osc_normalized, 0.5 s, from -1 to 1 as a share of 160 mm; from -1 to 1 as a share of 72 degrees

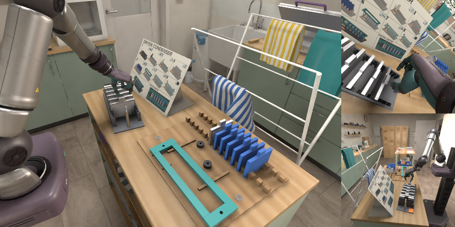R 435 367 144, -1 0 -100, 100 -7 -1, 23, tips 15 20 124, 15 73 125, 7 44 64, -10 42 57, -22 41 51. Base. Camera 257 -480 639, 35 72 -59, 90 -44 0

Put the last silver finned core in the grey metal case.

[0.486, -0.533, 0.022, 0.000, -0.005, 0.034, 0.39, 0.000, 0.011, 0.000, 0.000, -0.009, 0.000, -0.006, -0.001, 0.034, 0.001, -0.003, 0.030, -0.001, -0.008, 0.035, 0.000, 0.000, 0.000]
